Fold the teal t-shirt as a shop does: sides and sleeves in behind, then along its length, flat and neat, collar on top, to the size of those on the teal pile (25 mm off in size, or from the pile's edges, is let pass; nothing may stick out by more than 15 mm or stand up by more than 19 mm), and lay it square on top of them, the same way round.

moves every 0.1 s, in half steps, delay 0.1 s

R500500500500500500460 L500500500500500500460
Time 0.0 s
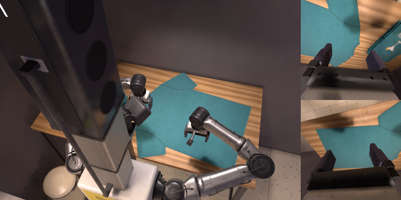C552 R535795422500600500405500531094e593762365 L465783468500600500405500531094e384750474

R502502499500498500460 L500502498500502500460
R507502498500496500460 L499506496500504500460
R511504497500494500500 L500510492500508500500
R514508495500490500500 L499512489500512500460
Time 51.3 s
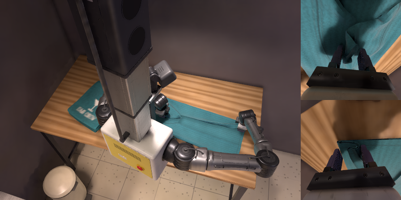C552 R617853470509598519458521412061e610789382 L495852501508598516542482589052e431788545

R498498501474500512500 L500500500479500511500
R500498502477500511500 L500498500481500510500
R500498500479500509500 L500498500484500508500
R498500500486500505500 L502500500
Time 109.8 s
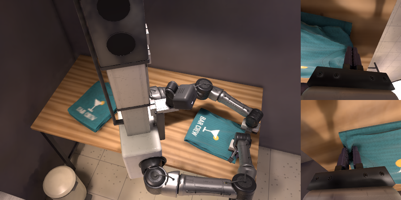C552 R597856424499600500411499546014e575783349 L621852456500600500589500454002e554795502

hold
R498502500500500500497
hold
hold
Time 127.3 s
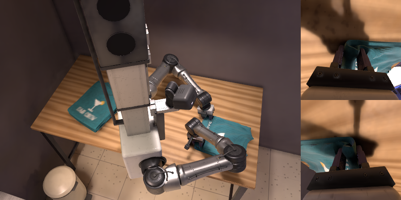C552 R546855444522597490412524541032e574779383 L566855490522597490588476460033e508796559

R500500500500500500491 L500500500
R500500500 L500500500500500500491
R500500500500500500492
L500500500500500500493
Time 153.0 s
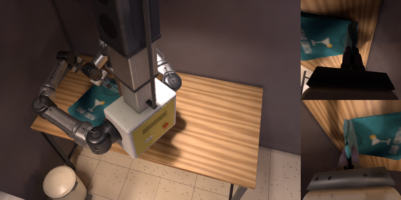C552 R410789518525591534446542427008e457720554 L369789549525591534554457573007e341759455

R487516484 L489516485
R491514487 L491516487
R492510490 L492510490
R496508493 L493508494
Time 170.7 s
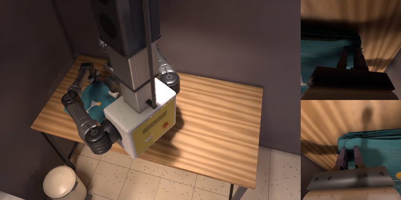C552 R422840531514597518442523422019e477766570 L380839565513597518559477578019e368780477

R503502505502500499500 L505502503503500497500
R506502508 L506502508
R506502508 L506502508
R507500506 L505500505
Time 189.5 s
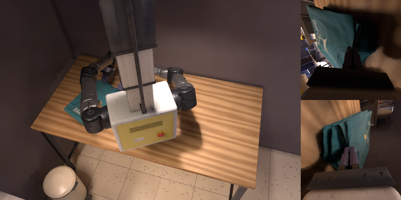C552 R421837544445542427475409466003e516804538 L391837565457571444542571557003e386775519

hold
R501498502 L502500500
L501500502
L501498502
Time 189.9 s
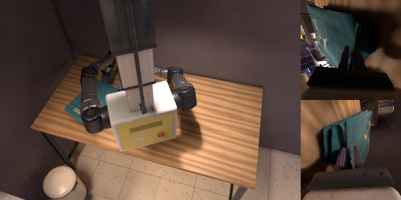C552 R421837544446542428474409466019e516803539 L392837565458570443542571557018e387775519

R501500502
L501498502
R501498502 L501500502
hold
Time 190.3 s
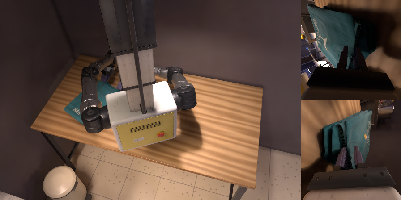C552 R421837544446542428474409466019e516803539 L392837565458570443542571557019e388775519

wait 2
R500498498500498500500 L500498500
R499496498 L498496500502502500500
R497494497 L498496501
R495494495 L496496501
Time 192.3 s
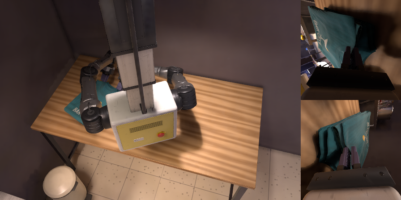C552 R420836542446542427475409466006e516803539 L391836565457571444542571557005e386774519

hold
hold
hold
hold
R500500500500500500504 L500500500500500500504
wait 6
R500500502
R501500504 L501498502
R504498507501502502500 L503496505
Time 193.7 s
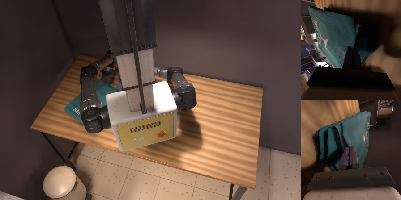C552 R420836542446542427475409466002e516803539 L391836565457571444542571557002e386774519

R506496508 L506496508
R508498508500500500500 L506496510
R506498510 L506496510
R506496510 L506496510
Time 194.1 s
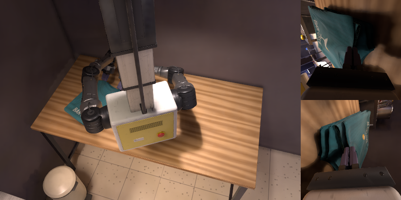C552 R421835544446542428475409466002e517803539 L392835567458571444542571557002e390774520

R506496510 L506496510
R508498510 L506496508
R508498510 L506496508
R504498507 L504498507
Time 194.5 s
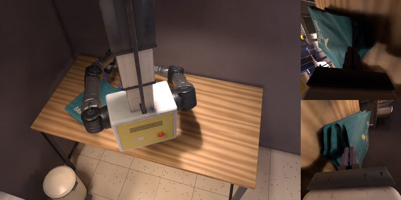C552 R422834546446542428475409466002e517802539 L393834569458571444542571557002e394775521

R503498505 L503498505
hold
hold
hold
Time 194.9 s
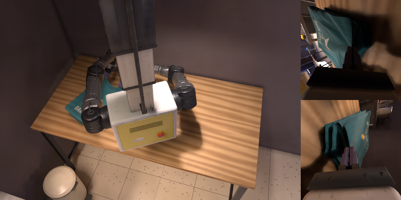C552 R423834547446542427475409466002e517802539 L394834570457571444542571557002e395775521

L500500500500498498500
L501502502
R501502502
R503506503499500498500 L503504503500500498500
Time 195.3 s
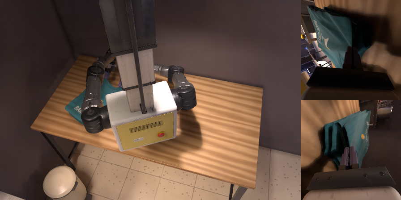C552 R423834547446542428475409466002e517802539 L394834570459571443542570557002e396775521

R505508505 L503508505503500497500
R503508505500500500500 L502508507505500497500
R503510505 L503508505505500497500
R503510505 L503510505
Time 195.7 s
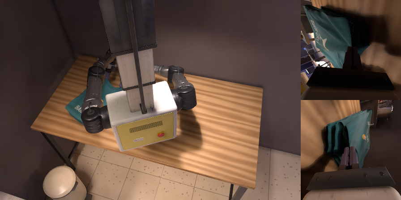C552 R424836548446542427475409466002e517802539 L394836571460573445544568559002e397776521

R503510505 L501510504503500497500
R501510502 L503508503
R500508502 L501506502502500499500
L501504502502500499500
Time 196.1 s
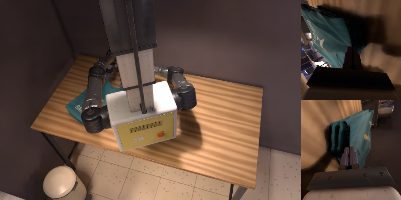C552 R424838549446542427475409466002e516803539 L395838572461575446545566560002e398777521

R502502500
L500500500
hold
hold
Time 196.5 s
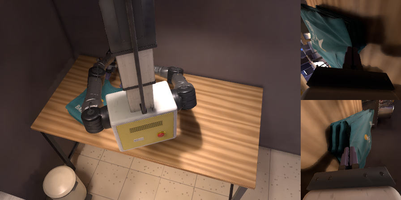C552 R424839549446542427475409466002e516803539 L395838572462575447545566561002e397777520

hold
R501498504500500500517 L501500502502502500517
L503500503
R501498504
hold
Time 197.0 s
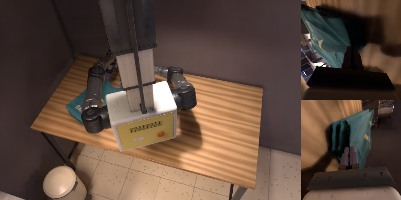C552 R424838550446542427475409466002e516803539 L395838572461576448545565561010e397777520

R500500500
L500500502
R501500502502500499500 L501500504
R507500506 L505500505502500499500
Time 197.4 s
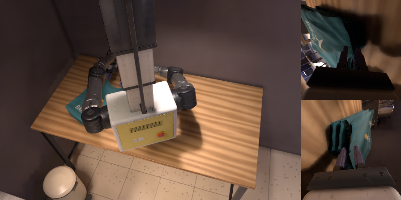C552 R424838550446542427475409466019e516803539 L395838573461576448545565561019e397777521

R508498508505500497500 L508498508505500497500
R508498510505500495500 L505496512507500496500
R510494511510500492500 L505494512510500492500
R512492509515500489500 L505490514515500489500
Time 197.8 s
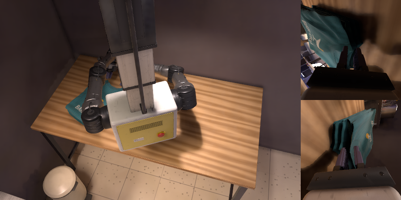C552 R426838552447547429472412463019e517802540 L397838575463579451547561563019e398777521

R513486507520500486500e520464519 L503484511518500486500e447468499
R513480505523500481500 L500480508518500486500
R510476502526500480500 L497478505516500487500
R505478497523500483500 L495478503513500489500
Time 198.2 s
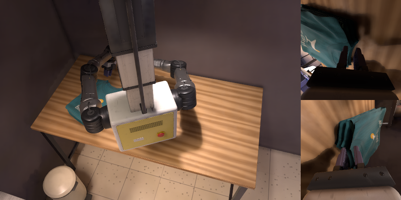C552 R429834553455566440460425447019e522792544 L397833577472589463553546571019e385769519

R503478495520500484500 L494478499513500489500
R502476492520500484500 L492476498513500489500
R500474492520498484500 L490474498511500490500
R498474491520498484500 L490476498510500492500
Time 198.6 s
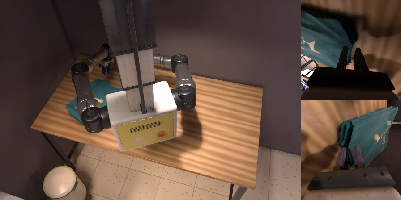C552 R429829552462578450453438437019e523786547 L396829577478593471556536575019e376766517

R499474489518500484500 L490478498510500492500
R499476487518500486500 L489478495510500492500
R497478489516500487500 L489480495508500492500
R497480489516500487500 L491482496508500492500e470480486
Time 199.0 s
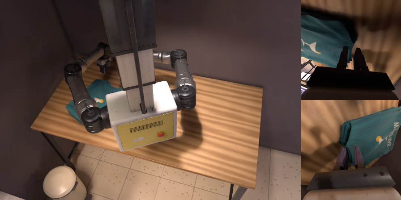C552 R429824550472588462447453429019e522777549 L393824576483596479558527577019e368762514

R497482489515500489500 L491482494508500494500e472482487
R497484489515500489500 L489482493508500494500
R498484485513500489500 L487486493508500494500
R496484484513500489500 L486486490508500494500
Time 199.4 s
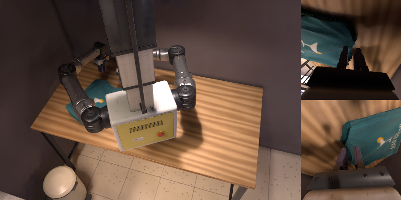C552 R429820547479594473444466425019e519771550 L391820575489598485559519578019e361759510

R494484484513500489500 L486484490508500494500
R492484484513500491500 L486484490508500494500
R492486482511500490500 L486486488505500495500
R492486482511500490500e477470501 L485488486505500495500
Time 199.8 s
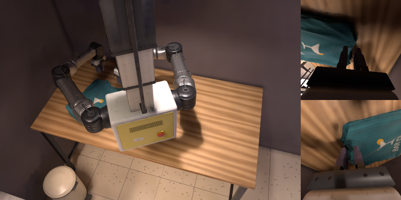C552 R427816543487598483442478422019e515765551 L388816572493599491560512579019e354757506

R490488481513500491500 L485488486507500496500
R489488479510500492500 L483488485505500495500
R489488477510500492500 L482488483505500495500
R491490479510500492500 L483490484505500495500
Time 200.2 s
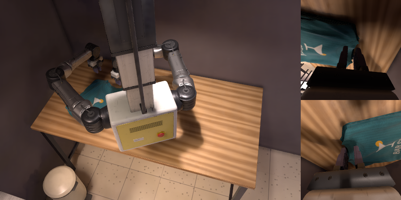C552 R425814539493599491440489421019e510759550 L385814569496600495560506580019e348756501

R490490481508500494500 L483492485505500497500
R490492481505498495500 L485492486503500497500
R490494483505500495500 L487494486503500497500
R491494485505500495500 L488496489
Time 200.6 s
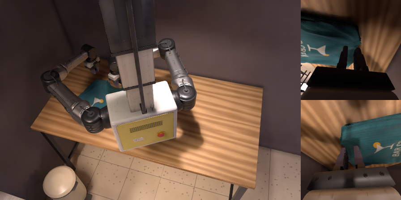C552 R423812534498600497440496420019e505756550 L381812566499600499560501580019e343756496

R493496488 L490496491e490492489
R496498491502500499500 L493496494500500498500
R498500493502500499500 L495498495
R497500495 L495500495
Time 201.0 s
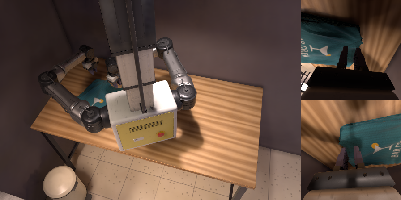C552 R422811532500600500440500420019e501754549 L379811564500600500560500580019e340755493

R499498498
hold
hold
hold
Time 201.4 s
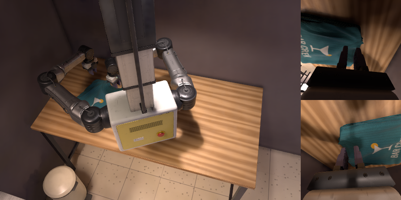C552 R421811531500600500440500420019e501754549 L379811563500600500560500580019e339755492

B500500501
B500500509
B500500524
B500500541
B500500555
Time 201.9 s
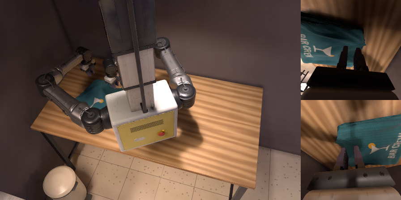C552 R417811529500600500444500417019e497754550 L373811559500600500556500583019e338755488

B500500563
B500500565
B500500562
B500500556
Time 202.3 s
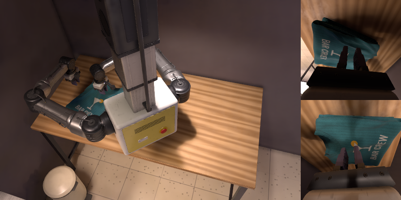C552 R399811517500600500461500408019e475754553 L350811538500600500539500592019e330755463

B500500544
B500500528
B500500512
hold
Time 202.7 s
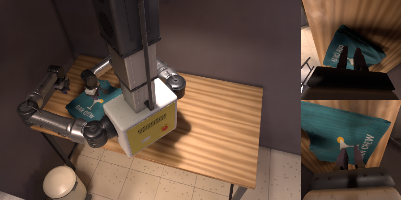C552 R390811509500600500472500404019e459754553 L339811523500600500528500596019e327755444

hold
hold
hold
R500500494500502500496 L499500496500502500496
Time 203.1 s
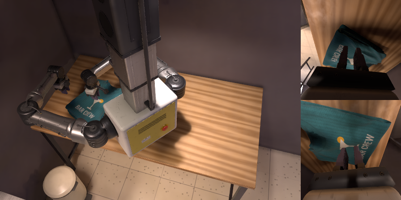C552 R390811509500600500472500404019e458754553 L339811524500600500529500596019e327755444

R497502487500504500500 L500502494500504500500
R493504478500506500500 L497504487500506500500
R491504469500510500500 L497508481500508500500
R492506459500512500496 L496512474500512500500
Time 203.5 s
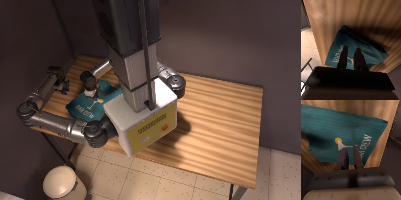C552 R389811505500600500468500405015e457754551 L339812522500600500532500595016e327755442

R491508452500514500500 L495514472500514500496
R488510450500514500497 L497516472500514500500
R487512452500514500500 L494518474500514500497
R489514452500514500497 L496522476500514500500
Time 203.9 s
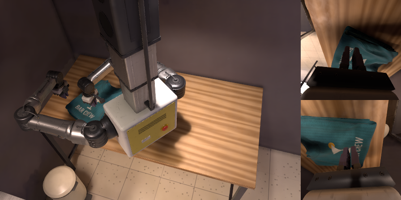C552 R387813495500600500459500409007e451756547 L338815516500600500542500591007e325756436

R489514452500516500500 L497524479500514500497
R489518452500516500500 L498526483500514500500
R489522454500514500500 L498530485500514500500
R490526458500514500500 L497532489500514500500
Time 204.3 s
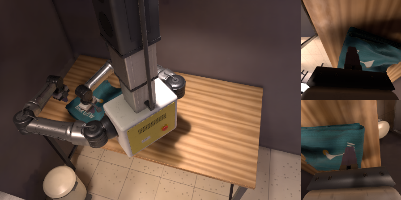C552 R385817484500600500448500414000e444758541 L337820511500600500551500586000e324759432

R491532461500514502500e478516474 L498530491500514500500
R494538468500510502500e481518477 L499532496500512500500
R495542478500506500500e488524483 L500532498
R497542487e493524488 L500528498500502500500
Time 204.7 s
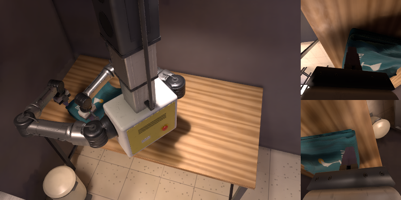C552 R383825476500600500441500419000e439762535 L337828510500600500559500581000e323762431

R498534493 L500522500
R500526498 L500516500
R500516500 L500508500
L500504500
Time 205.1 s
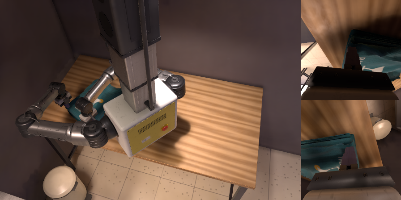C552 R383832475500600500440500420000e438767532 L337832509500600500559500580000e324764432

R500502500
hold
hold
R500502500498502500500 L500502500
R500506500 L500506500500502500500
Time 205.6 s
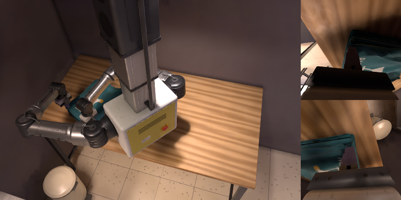C552 R383832475500600500440500420000e438768532 L337832509500600500559500580000e324765432

R500510500 L500512502
R502514500 L501514502
R502516500 L502516500
R500516502 L502516500
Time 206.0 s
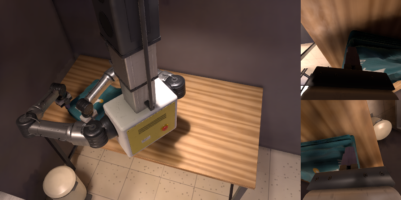C552 R383835475500600499440500420000e438769532 L337835510500600500560500580000e324766432

R500514502 L500514500
R500514500 L500514502e502500509
R502514500 L501516502
R502516500 L501516502
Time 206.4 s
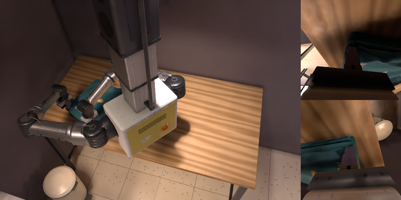C552 R383838475500600500440500420000e438771532 L337838510500600500560500580000e324767433

R501516502 L502516500
R500516500 L502516500
R500512500 L502512500
R500508500 L500508500
